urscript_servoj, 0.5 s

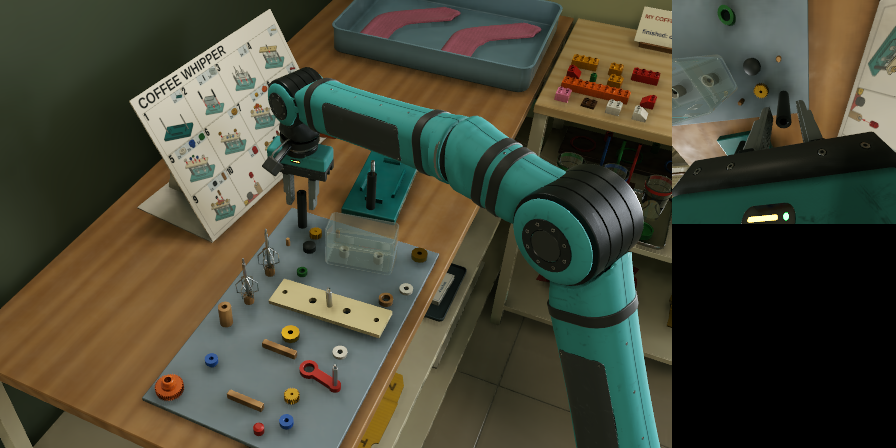R joints 44 19 84 0 76 59, 625 -546 73, 0 0 -100, 97 -23 0, 34. Camera 458 527 980, 7 -74 -67, -100 -10 1
servoj([0.7705, 0.3346, 1.4747, 0.0033, 1.3279, 1.0272])
rq_move(177)

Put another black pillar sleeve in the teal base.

servoj([0.7735, 0.3306, 1.4398, 0.0034, 1.3682, 1.0243])
rq_move(255)
